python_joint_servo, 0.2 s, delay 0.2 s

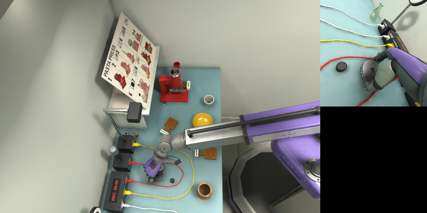R joints -62 74 216 33 -50 -60, 324 693 796, 0 0 -100, -26 97 0, 65, tips 15 6 122, 24 87 123, 6 86 123, -9 31 78, -18 32 70. Torso joints 695. Base. Camera -31 706 1992, 50 -16 -85, -48 -87 -12
arm.servo_j([-1.076, 1.284, 0.216, 0.569, -0.868, -1.040])
arm.gripper.move(0.065)
arm.move_thumb(0.015, 0.006, 0.122)
arm.move_index(0.024, 0.087, 0.123)
arm.move_middle(0.006, 0.086, 0.123)
arm.move_ring(-0.009, 0.031, 0.078)
arm.move_little(-0.018, 0.032, 0.070)
torso.move(0.695)
base.move(0.000, 0.000, 0.000)

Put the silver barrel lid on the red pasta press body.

arm.gripper.move(0.048)
arm.move_thumb(0.016, 0.025, 0.120)
arm.move_index(0.023, 0.075, 0.123)
arm.move_middle(0.006, 0.077, 0.122)
arm.move_ring(-0.009, 0.030, 0.074)
arm.move_little(-0.017, 0.031, 0.067)
